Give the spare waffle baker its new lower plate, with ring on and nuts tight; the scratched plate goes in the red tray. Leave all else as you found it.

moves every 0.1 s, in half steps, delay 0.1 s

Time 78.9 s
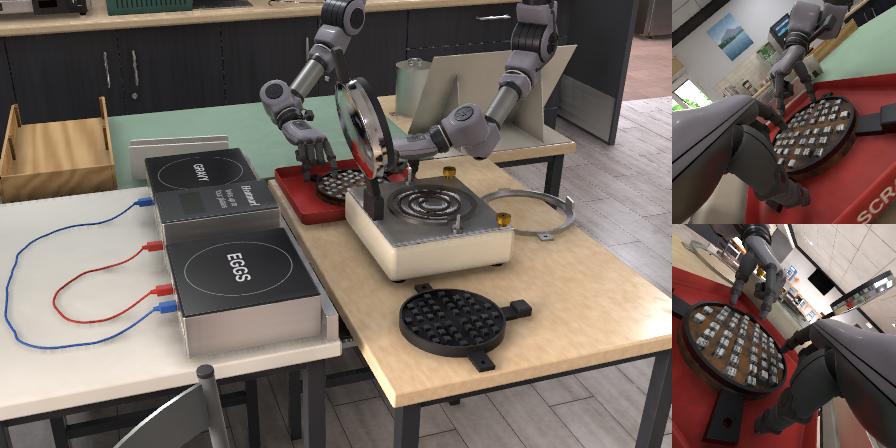C526 R490674663515592463558461428063t517493624i525597626m505543574r489540566l473538560e505601752 L529673655458591495591542504057t515503624i525405625m505456574r489460566l473463559e619607708

Rt500502500
hold
R500488500 L500490500
R500468502 L500470498
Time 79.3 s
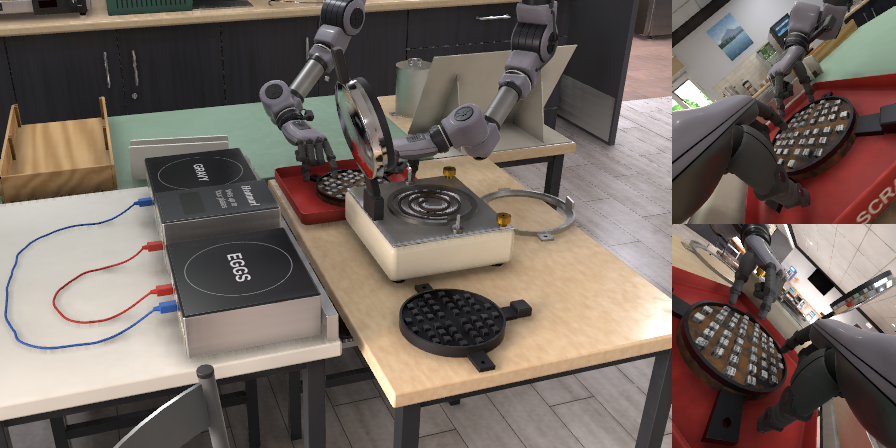C526 R490674663515592462558461428060t515495625i525597626m505543574r489540566l473538560e505601752 L529673655458591495591542504057t515503624i525405625m505456574r489460566l473463559e619607708

R494448507500508500500t500502500i500497500 L489448494496508499500t500496500i500505500
R487430516502520500500t500505501i500496501 L470430486489518502500t500495501i500506501
R479418522502532502500t500518502i499483502m500500498r500500498l500500498 L450418474485526505500t500481501i498518501m500500498r500500498l500500499
R474412527502538502500t500501500i500499500m500500501r500500501l500499500 L439416469482534507500t500498500i500502500m500500499r500500501l500500501
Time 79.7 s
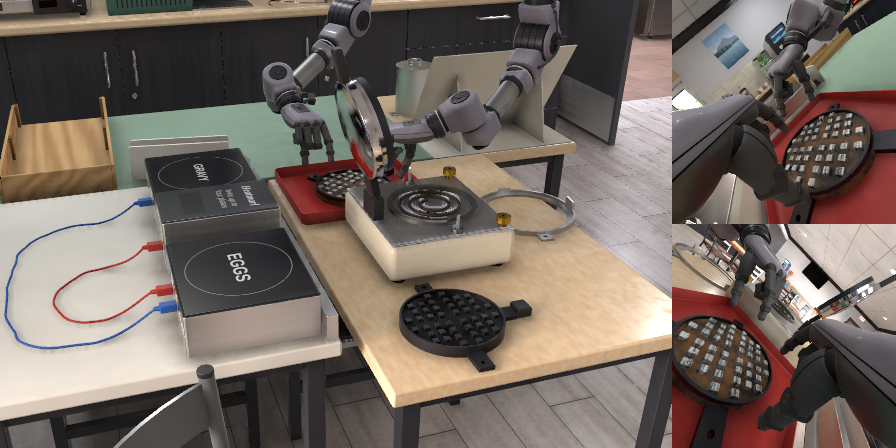C526 R488662665510592462551462423056t515498625i525594626m505543574r489540566l473538560e509603760 L525661653457590494590543495051t515499625i524410626m505456574r489460566l473463559e620607707

R473418531502540502500t500501499i500499499m500500501r500500501 L437420467480536506500t500498499i500502499m500500501r500500501
R472422529502540502500t500499498i500501498m500500501l500500501 L439424469480536506500t500501499i500500499m500500501r500500501l500500501
R477434524500534502500t500506499i500494499 L448436475483530505500t500494500i500507500
R485452515500524502500t500504500i500497500 L463454482489522504500t500490500i499510500
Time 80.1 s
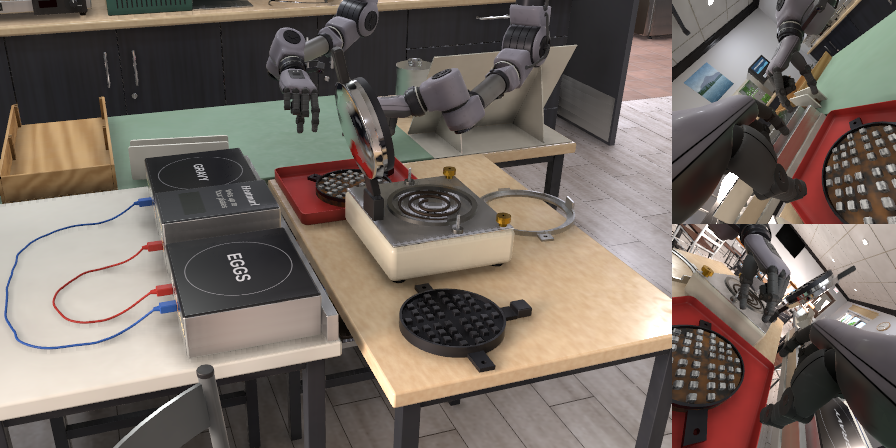C526 R482645671498593462529465411047t515504625i524589626m505543574r489540566l473537560e515606775 L512645647451587493583544467042t515493624i524416625m505456574r489460566l473463560e611606696

R492472511500514502500t501519499i499482499m500500497r500500498l500500498 L480474488493512503500t500489500i500505500
R497488505500506500500t499500500i500499500m500501500r500499500l500499500 L491488494i500505500
Rt500501500i500498500m500500501r500499500l500500501 Lt500493499i499511498m500500499r500500499l500500499
Rt499496500i500504500r500500501l500500501 Lt501479495i498527493m500500497r500500497l500500497
